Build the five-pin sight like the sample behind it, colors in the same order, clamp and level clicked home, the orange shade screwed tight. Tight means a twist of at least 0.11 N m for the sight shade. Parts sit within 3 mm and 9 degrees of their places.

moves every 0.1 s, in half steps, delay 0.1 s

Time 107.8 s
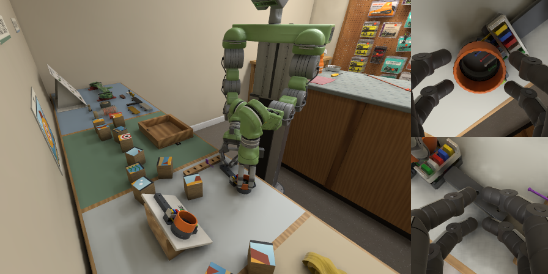C530 R526632418477571433406500533004t518490646i518510647m482510646r482490647e543621529 L537626388500600500511500599057t518537647i518464646m482463646r482537647e582587447

hold
hold
hold
Lt500494500i500505500m500505500r500494500
Lt500489500i500511500m500511500r500489500
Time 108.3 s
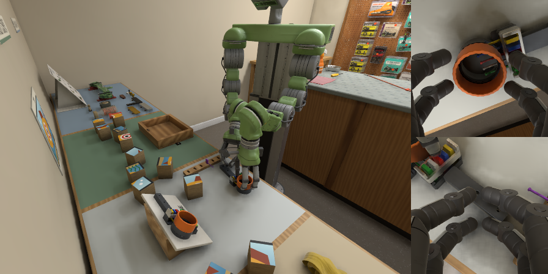C530 R526632418477571433406500533004t518490646i518510647m482510646r482490647e543621529 L537627388500600500490499600056t518536647i518464646m482464646r482536647e582588446

Lt500488500i500512500m500512500r500488500
Lt500499500i500502500m500502500r500498500
Lt500497499i500505499m500506499r500493498
Lt500496498i500507498m500508498r500492497
L502498504500524500500m500508498
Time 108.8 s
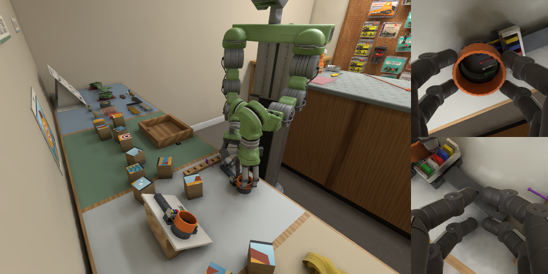C530 R526632418477571433406500533004t518490646i518510647m482510646r482490647e543621529 L537627388500600501490499600044t519529647i518470647m482469647r482530647e582588446

L502498504498566501500
L501498502498600501500
L501498502500612500500
L501498502499612498500r500492499
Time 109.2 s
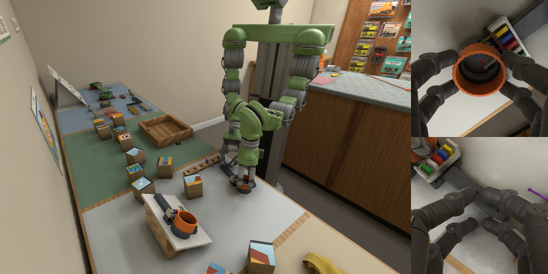C530 R526632418477571433406500533004t518490646i518510647m482510646r482490647e543621529 L537627388499600500530500595042t519529646i518471646m482470646r482530646e582587447

L501498502500612500500
L500498504500614500500
Re499502498 L500498504500614500500e502472504
L500498504500612500500
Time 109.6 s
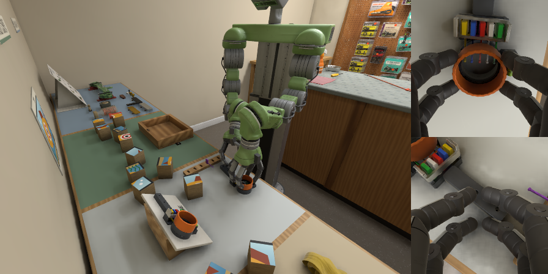C530 R526632418477571433406500533004t518490646i518510647m482510646r482490647e543621529 L537627388500600500590500543042t519529646i518471646m482470646r482530646e582583448

L499498503500612500500
L501498502500612500500
L501498502500614500500
L501498502500612500500
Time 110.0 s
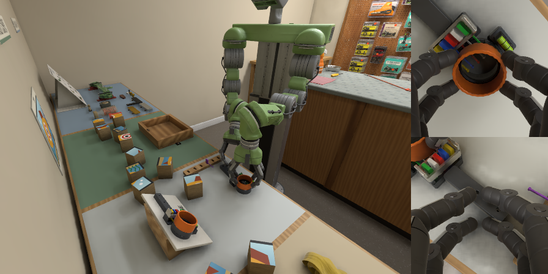C530 R526632418477571433406500533004t518490646i518510647m482510646r482490647e543621529 L537627388500600501593500464042t519529646i518471646m482470646r482530646e583578448

L502498504500612500500
L500498504498612501500e501496502
L499498503498614501500e500502500
L501498502500614500500e497504499
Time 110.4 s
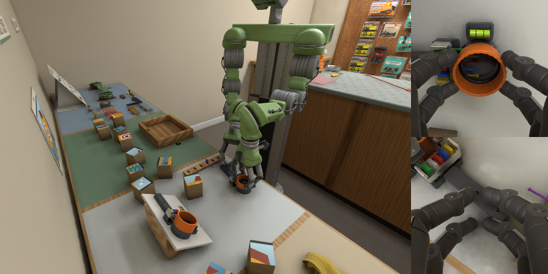C530 R526632418477571433406500533004t518490646i518510647m482510646r482490647e543621529 L537627388500600500539500408042t519529646i518471646m482470646r482530646e583575449

Re499494498 L501498502500612500500e498502496
L502498504500612500500
Re498496501 L502498504500614500500e497502499
L502498504500614500500
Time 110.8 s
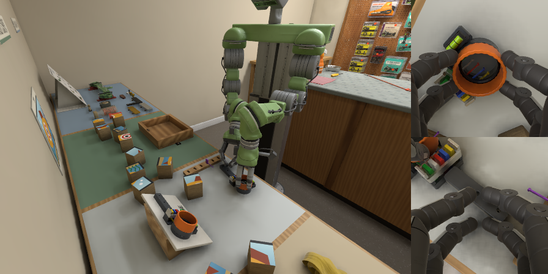C530 R526631418477571433406500533004t518490646i518510647m482510646r482490647e543621529 L537627388500600500460500409042t519529646i518471646m482470646r482530646e583575449

L499498503500612500500e498502501
L499498503500612500500e498500501
L501498502500612500500e500502500
Re499496498 L501498502500614500500e499504498
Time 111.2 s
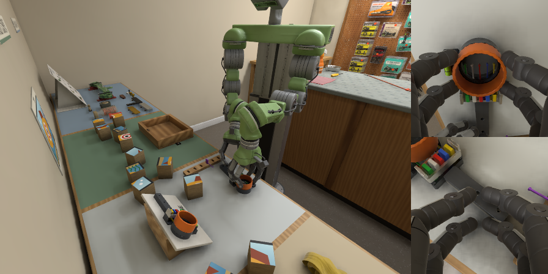C530 R526632418477571433406500533004t518490646i518510647m482510646r482490647e543621529 L537627388500600500403500476042t519529646i518471646m482470646r482530646e583576449

L502498504500614500500
Re499496498 L502498504500614500500e499500498
L502498504500612500500
Re499496498 L501498502500588500500e499506498
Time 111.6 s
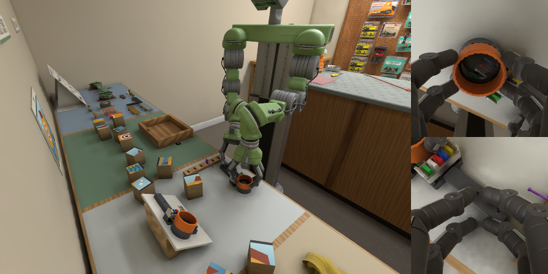C530 R526632418477571433406500533004t518490646i518510647m482510646r482490647e543621529 L537627388500600500411500546042t519529646i518471646m482470646r482530646e583576449

L499498503500546500500
hold
hold
hold
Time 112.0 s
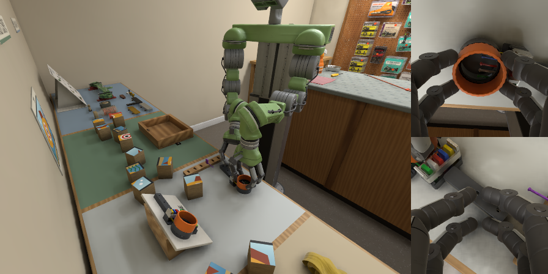C530 R526632418477571433406500533004t518490646i518510647m482510646r482490647e543621529 L537627388500600500437500577042t519529646i518471646m482470646r482530646e583576449

Lt500498500i500503499m500503499r500496499
Lt500499500i500501500m500501500r500500501
Lt500501500i500499500m500499500r500501500
Lt500502500i500498500m500499500r500502500
Lt500503500i500498500m500498500r500502500
Lt500503500i500497500m500497500r500503500
Lt500505500i500495500m500494500r500505500
Lt500505500m500495500
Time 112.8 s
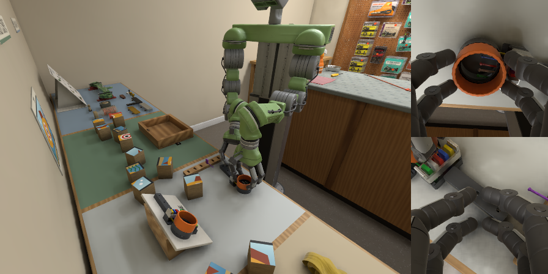C530 R526632418477571433406500533004t518490646i518510647m482510646r482490647e543621529 L537627388500600500436500577049t519532646i518467646m482467647r482533647e583576449

Lm500497500
Li500498500
L501496502498476501500
L502490504498432501500
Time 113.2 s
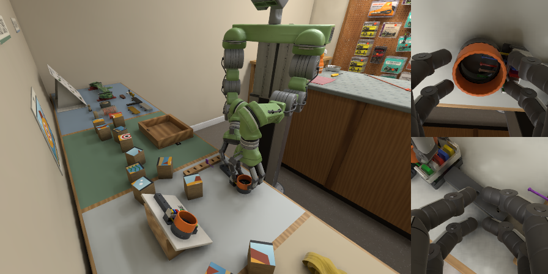C530 R526632418477571433406500533004t518490646i518510647m482510646r482490647e543621529 L537627388500600500435500576056t519536646i518464646m482463646r482537647e583576449

L502486504500400500500
L501488502500388500500
L501492502500386500500
L499496503500386500500
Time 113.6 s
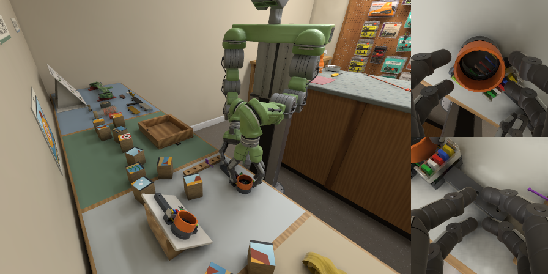C530 R526632418477571433406500533004t518490646i518510647m482510646r482490647e543621529 L537625388500600500400500506057t519537646i518463646m482463646r482537647e583580448

L499496503500386500500
L501498502500386500500
L502498504500388500500
L502498504500388500500
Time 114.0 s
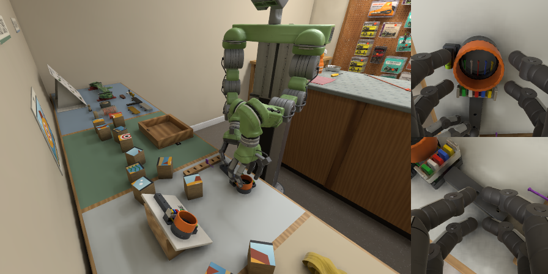C530 R526632418477571433406500533004t518490646i518510647m482510646r482490647e543621529 L537625388500600500428500431057t519537646i518463646m482463646r482537647e582584447

L499498503500386500500e496504495
L499498503500386500500e496498495
L501498502500388500500e498496496
L502500504500386500500
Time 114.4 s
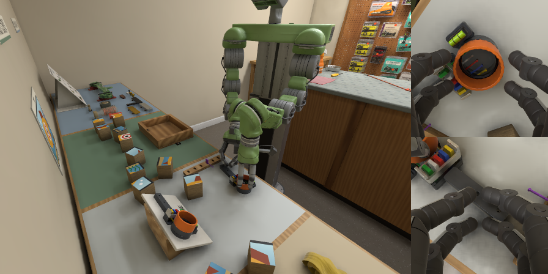C530 R526632418477571433406500533004t518490646i518510647m482510646r482490647e543620529 L537625388500600500491500400057t519537646i518463646m482463646r482537647e582585447

Re499500498 L502498504500386500500e498498496
L499498503500388500500
Re499502498 L499496503500388500500e499494498
L501498502500386500500e498496496
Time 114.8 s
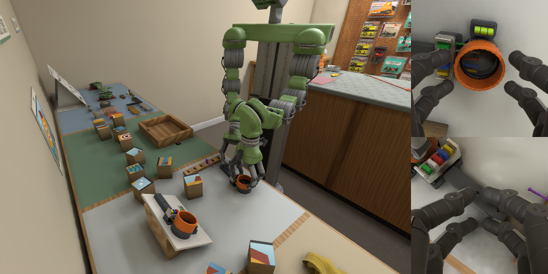C530 R526632418477571433406500533004t518490646i518510647m482510646r482490647e543620529 L537625388500600500566500425057t519537646i518463646m482463646r482537647e582585447

L502498504500386500500e498498496
L502498504500386500500e498500496
L501498502500386500500e498498496
L501500502500386500500e498500496
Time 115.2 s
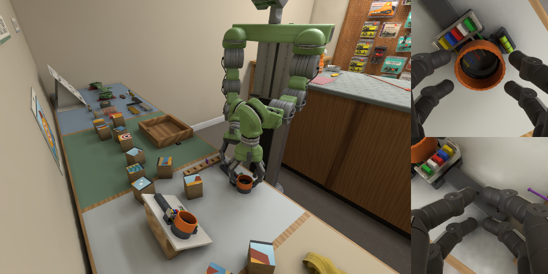C530 R526631418477571433406500533004t518490646i518510647m482510646r482490647e543621529 L537625388500600500600500497057t519537646i518463646m482463646r482537647e582585447

L502498504500386500500e498500496
L500496504500386500500e499500498
L501498502500386500500e499500498
L501502502500386500500
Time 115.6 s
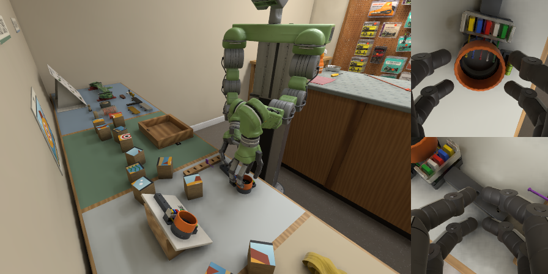C530 R526632418477571433406500533004t518490646i518510647m482510646r482490647e543621529 L537625388500600500570500571057t519537646i518463646m482463646r482537647e582585447

L502506504500386500500e498514496
L500508504500388500500
L500508504500412500500
L501502502498454501500
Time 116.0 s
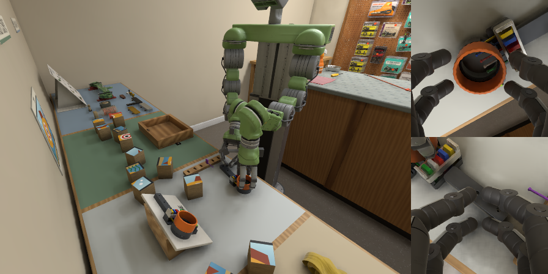C530 R526632418477571433406500533004t518490646i518510647m482510646r482490647e543621529 L537627388500600501498499600057t519537646i518463646m482463646r482537647e582588446

L501498502
hold
hold
Lt500495500i500505500m500506500r500494500
Lt500489500i500511500m500511500r500489500
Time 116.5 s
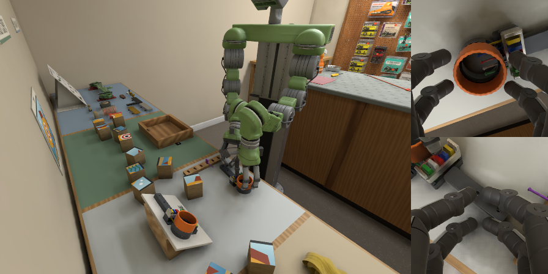C530 R526632418477571433406500533004t518490646i518510647m482510646r482490647e543621529 L537627388499600500486500599057t519537646i518463646m482463646r482537647e582589446

Lt500488500i500512500m500512500r500488500
Lt500499500i500502500m500502500r500498500
Lt500498499i500504498m500506498r500494498
Lt500497499i500507498m500508498r500492498
L501498502500524500500r500492498
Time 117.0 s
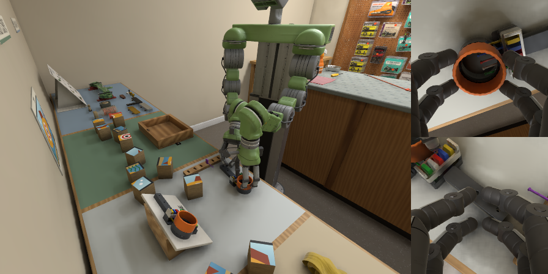C530 R526632418477571433406500533004t518490646i518510647m482510646r482490647e543621529 L537627388499600500487500599044t519530646i518470646m482470647r482530647e582589446

L502498504500568500500i500506499
L502498504499600498500
L500498504499612498500
L499498503500614500500
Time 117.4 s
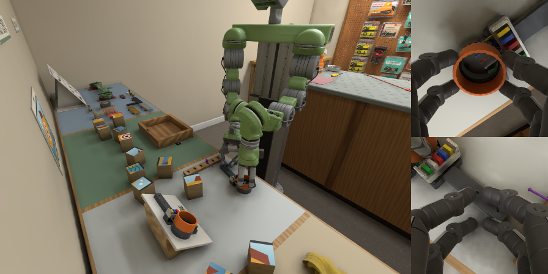C530 R526632418477571433406500533004t518490646i518510647m482510646r482490647e543621529 L537627388500600500537500593043t519530646i518471646m482471646r482530647e582587447

Re499502498 L501498502500614500500e504476503
L501498502500612500500
L502498504500612500500
L500498504500612500500
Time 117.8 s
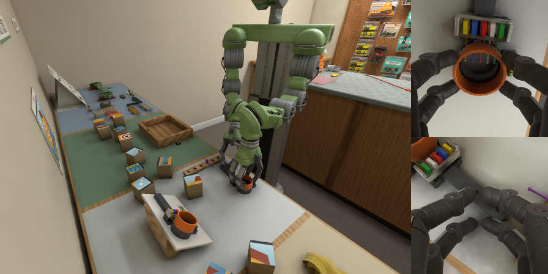C530 R526632418477571433406500533004t518490646i518510647m482510646r482490647e543621529 L537627388500600500593500537043t519530646i518471646m482471646r482530647e583582448

L499498503500612500500
L499498503500614500500
Re499502498 L501498502500614500500e501474502
L502498504500612500500
